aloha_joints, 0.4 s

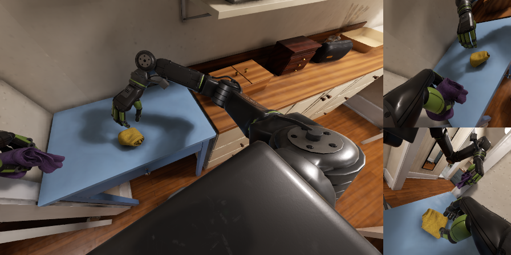R joints 63 23 -56 82 107 -80 -59, 452 7 234, -9 25 -97, -31 91 26, 29, tips 15 25 124, 21 69 126, 4 68 125, -12 69 121, -27 71 109. L joints 39 64 -14 126 80 -88 12, 403 266 310, 0 0 -100, -84 55 0, 15, tips 15 -28 124, 21 -58 126, 4 -59 125, -12 -53 122, -28 -54 109. Torso joints 412. Base. Camera 82 -36 640, 46 -29 -84, -53 -85 0
[0.674, 1.111, -0.237, 2.207, 1.391, -1.543, 0.214, 0.16, 0.015, -0.028, 0.124, 0.021, -0.058, 0.126, 0.004, -0.059, 0.125, -0.012, -0.053, 0.122, -0.028, -0.054, 0.109, 1.108, 0.406, -0.986, 1.439, 1.865, -1.389, -1.022, 0.30, 0.015, 0.025, 0.124, 0.021, 0.069, 0.126, 0.004, 0.068, 0.125, -0.012, 0.069, 0.121, -0.027, 0.071, 0.109, 0.412, 0.000, 0.000, 0.000]

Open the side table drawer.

[0.676, 1.111, -0.238, 2.208, 1.391, -1.544, 0.216, 0.12, 0.015, -0.030, 0.124, 0.021, -0.056, 0.125, 0.004, -0.058, 0.125, -0.012, -0.052, 0.122, -0.028, -0.053, 0.109, 1.108, 0.407, -0.986, 1.440, 1.865, -1.389, -1.022, 0.30, 0.015, 0.024, 0.125, 0.021, 0.069, 0.126, 0.004, 0.068, 0.125, -0.012, 0.069, 0.121, -0.027, 0.071, 0.109, 0.412, -0.011, 0.005, -0.007]
